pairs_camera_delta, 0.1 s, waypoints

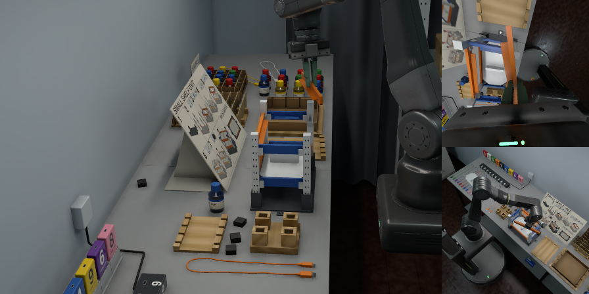R 259 -185 1866, 10 97 23, 99 -13 8, 7. Base. Camera 936, -5 -91 -42

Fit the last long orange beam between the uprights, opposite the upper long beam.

position x=+8 y=+34 z=-40 rotation rx=+0.4 ry=+8.8 rz=+5.2 grip=-7 | base forward=+0 left=+0 turn_left=+0.0
